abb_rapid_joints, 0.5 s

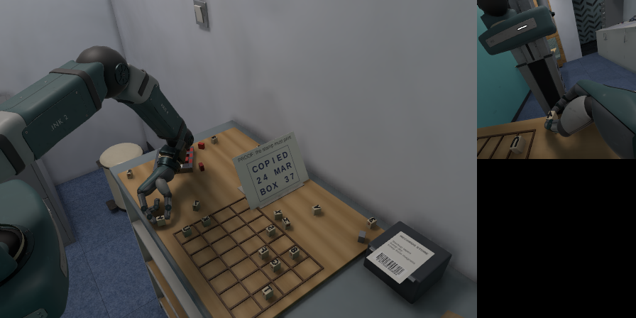R joints -35 76 73 95 -107, 363 169 39, -19 -84 -51, -96 26 -7, 8, tips 15 30 125, 15 62 126, 6 44 72. Torso joints 716. Base. Camera 207 -482 655, 43 69 -58, 82 -57 -6
MoveAbsJ [-35.2,76.1,72.5,94.5,-106.5], vmax, fine, tool0;
g_MoveTo 8.0;
Set_thumb [15.0,30.1,124.6];
Set_index [15.2,62.4,125.6];
Set_middle [6.4,43.7,72.1];
Set_torso [716.5];
Set_base [0.0,0.0,0.0];

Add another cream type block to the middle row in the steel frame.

MoveAbsJ [-41.4,79.8,59.7,103.6,-106.5], vmax, fine, tool0;
g_MoveTo 4.5;
Set_thumb [15.3,32.4,124.1];
Set_index [15.4,60.3,125.1];
Set_middle [6.3,43.6,71.8];
